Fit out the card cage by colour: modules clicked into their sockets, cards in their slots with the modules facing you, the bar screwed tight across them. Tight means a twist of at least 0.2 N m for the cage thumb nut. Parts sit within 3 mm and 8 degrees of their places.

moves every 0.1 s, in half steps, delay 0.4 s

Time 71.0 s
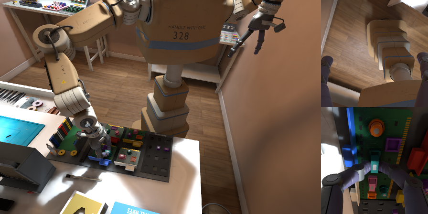C546 R458658324517599498514500599006t500488645i500511646e423559365 L596561394500600500407500463126t500575646i500426647e636483432

hold
hold
Rt500508497i500488495
R500496503t500499500i500499500
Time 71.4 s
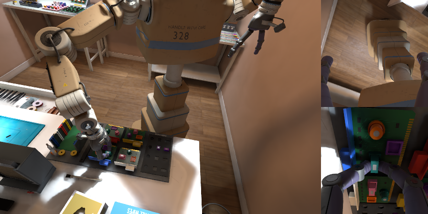C546 R458660324517598498514500599006t500488645i500511646e424560365 L596561393500600500407500463126t500575646i500426647e636482432

Rt500498500i500502500
Rt500496500i500504500
R500494503t500495500i500506500
R503490503t500495500i500506500
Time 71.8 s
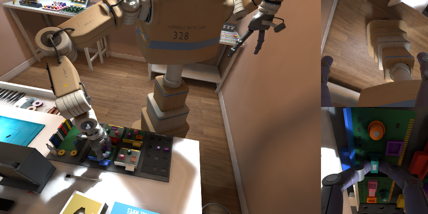C546 R458660324517598498514500599007t500488645i500511646e424560365 L596561394500600500407500463126t500575646i500426647e636482432

R506476503t500497500i500504500
R515464507
R544468513501500504500
R576482518501500507500
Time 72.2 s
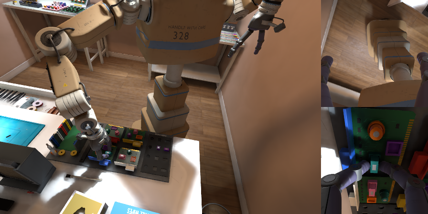C546 R457660324517598498514500599015t500484646i500515646e424560365 L596561393500600500407500463126t500575646i500426647e636483432

R597494519503500509500
R606498522503500509500
R610498524501500510500
R607498524500500508500
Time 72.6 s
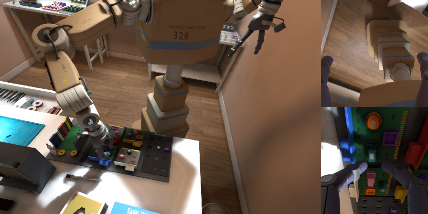C546 R461655325516599498514500599022t500481646i500519647e423558365 L596561394500600500407500463126t500575646i500426647e636482432

R607500524500500508500e594520458
R607502524501500510500e604506457
R603502522503500509500e611492459
R593502521501500507500e605486467
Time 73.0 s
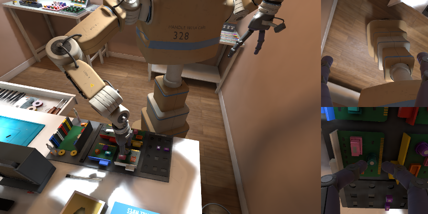C546 R479655329511599499514499599022t500481646i500519647e435564357 L596561393500600500407500463126t500575646i500426647e636482432

R573502518500500506500e586490480
R552502513500500506500
R527500507
hold
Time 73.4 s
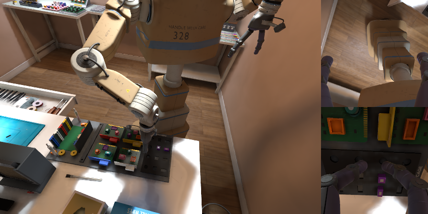C546 R501656333504600500514500599022t500481646i500519647e455566349 L596561394500600500407500463126t500575646i500426647e636482432

hold
hold
hold
hold
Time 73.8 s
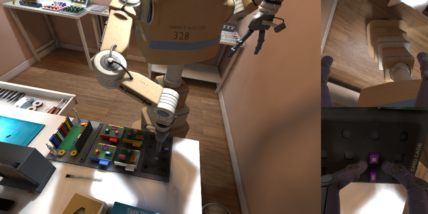C546 R515657336500600500514500599022t500481646i500519647e469565346 L596561394500600500407500463126t500575646i500426647e636482432

hold
R499498504
hold
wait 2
R500512500500502500500t500497500i500503500
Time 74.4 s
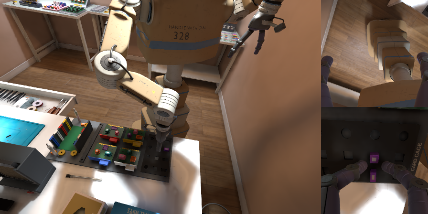C546 R516657336500600500514500599022t500481646i500519647e469565346 L596561394500600500407500463126t500575646i500426647e636482432

R501526499500504500500
R500530500
R501522501
R500510503
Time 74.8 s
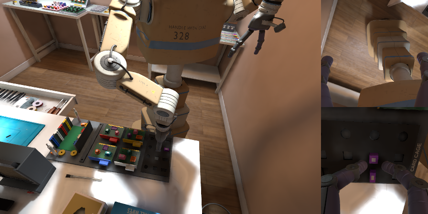C546 R515657336500600500514500599022t500481646i500519647e469565346 L596561394500600500407500463126t500575646i500426647e636482432

hold
hold
Rt500505500i500495500
hold
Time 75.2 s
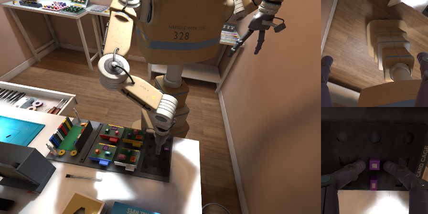C546 R516663335500600501516499599027t500478646i500522647e470568348 L596561394500600500407500463126t500575646i500426647e636482432

Ri500495500
Rt500505500i500495500
Ri500495500
Rt500505500i500495500
Rt500502499i500496498
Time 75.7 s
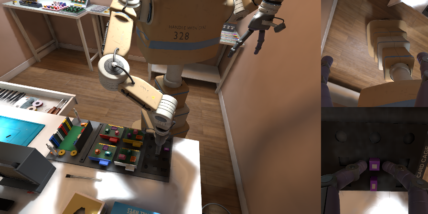C546 R516663335500600501516499599021t500481646i500519647e470569348 L596561394500600500407500463126t500575646i500426647e636482432

Rt500508496i500487494
Rt500514493i500479489
Rt500516493i500477489
R500496503
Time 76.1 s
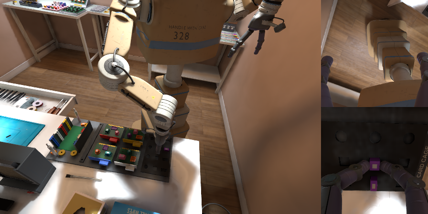C546 R516663335500600501516499599014t500485646i500515647e470568348 L596561394500600500407500463126t500575646i500426647e636482432

R499484501
R492468500
R466462500
R438464499499500501500
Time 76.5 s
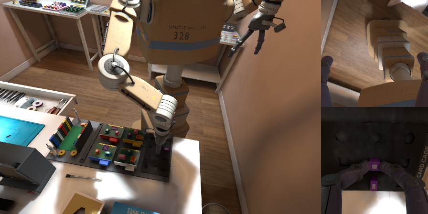C546 R516663335500600501516499599010t500486645i500513646e470568348 L596561394500600500407500463126t500575646i500426647e636482432

R415468496
R404472496500500500500
R398480496
R394488498
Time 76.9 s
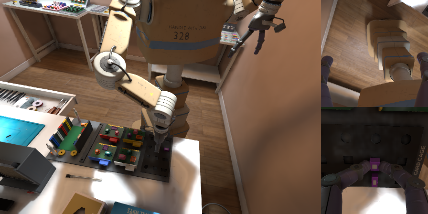C546 R513659335500600500516500599010t500487645i500513646e466566347 L596561394500600500407500463126t500575646i500426647e636482432

R394496498
R395498496
R395500496
R395498496
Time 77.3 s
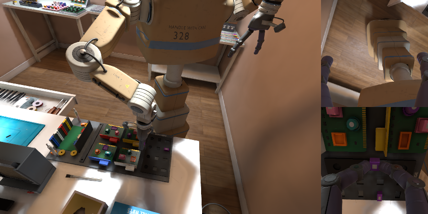C546 R497654334500600500516500599010t500487645i500513646e448561349 L596561394500600500407500463126t500575646i500426647e636482432

R401498496
R417500498
R439510498
R465518501
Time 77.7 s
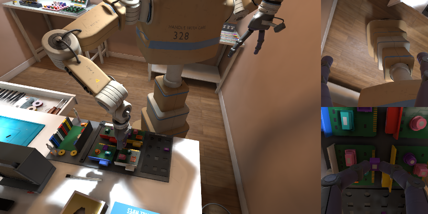C546 R472653333500600500516500599010t500487645i500513646e432557357 L596561394500600500407500463126t500575646i500426647e636483432

R484512501
hold
hold
hold
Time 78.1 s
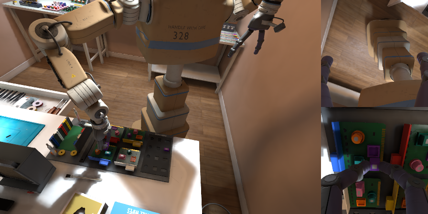C546 R454655332500600500516500599010t500487645i500513646e423554364 L596561394500600500407500463126t500575646i500426647e636483432

hold
R503498503
hold
R503496503
hold
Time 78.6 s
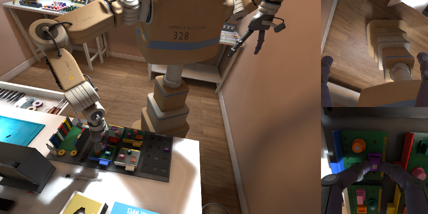C546 R452657332500600500516500599010t500487645i500513646e423555364 L596561394500600500407500463126t500575646i500426647e636483432

hold
hold
R501504501
R501512501500498500500
R503514503
